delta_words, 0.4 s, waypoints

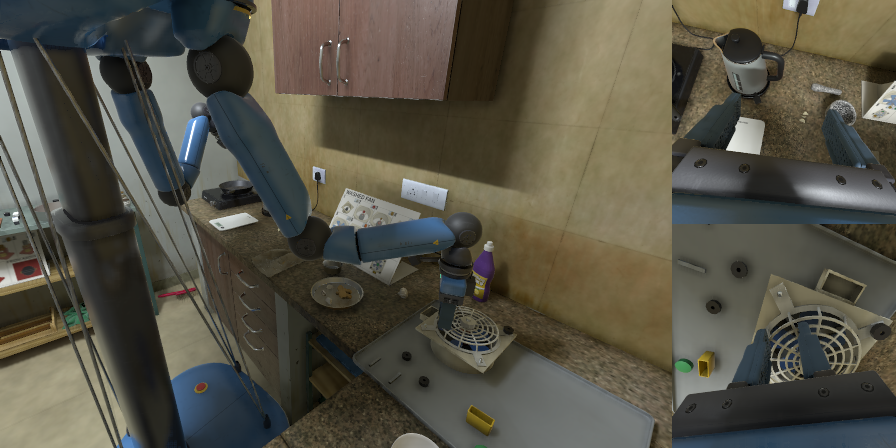R 267 477 590, 0 100 1, 32 -1 95, 33. L -370 239 1317, 53 71 47, 67 0 -75, 94. Base. Camera 1326, 1 39 92, 100 -3 0

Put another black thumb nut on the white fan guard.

R left 26 up 1 near 41 ccw 45 L right 0 B500500500
